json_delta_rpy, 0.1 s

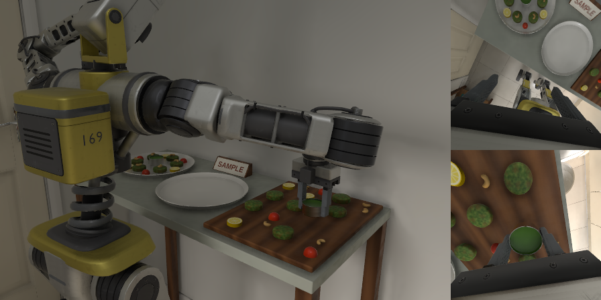R 361 -364 64, 1 0 -100, -21 -98 0, 57. L 218 218 332, 14 3 -99, 20 -98 0, 110. Base. Camera -491 -678 462, 79 54 -27, 56 -83 0

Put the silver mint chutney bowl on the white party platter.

{"right": {"position": {"x": 0.7, "y": 9.5, "z": 6.4}, "grip": 0.47}}
